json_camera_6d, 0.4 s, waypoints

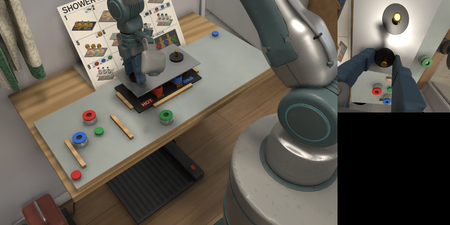R -92 -109 1023, 9 73 68, 60 50 -62, 46. Camera 773, -4 -68 -73
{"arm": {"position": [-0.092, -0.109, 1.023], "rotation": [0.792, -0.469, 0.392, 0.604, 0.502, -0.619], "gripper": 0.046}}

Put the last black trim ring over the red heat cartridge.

{"arm": {"position": [-0.092, -0.107, 1.023], "rotation": [0.792, -0.469, 0.392, 0.604, 0.501, -0.620], "gripper": 0.057}}
